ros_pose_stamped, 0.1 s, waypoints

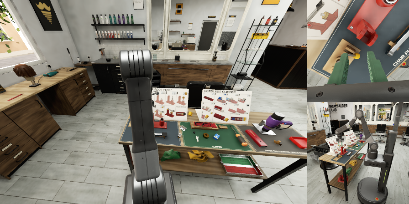R 561 -14 1015, 1 0 -100, -86 -51 0, 31. Base. Camera -81 -7 1551, 82 -7 -57, -8 -100 0
pose: {position: {x: 0.5613, y: -0.0140, z: 1.0148}, orientation: {x: -0.869, y: 0.494, z: -0.003, w: 0.000}}
gripper: {position: 0.0305}
base: {forward: 0.0000, left: 0.0000, turn_left: 0.000}

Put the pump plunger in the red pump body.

pose: {position: {x: 0.5736, y: 0.0674, z: 0.9728}, orientation: {x: -0.870, y: 0.492, z: 0.000, w: 0.000}}
base: {forward: 0.0003, left: 0.0000, turn_left: 0.000}
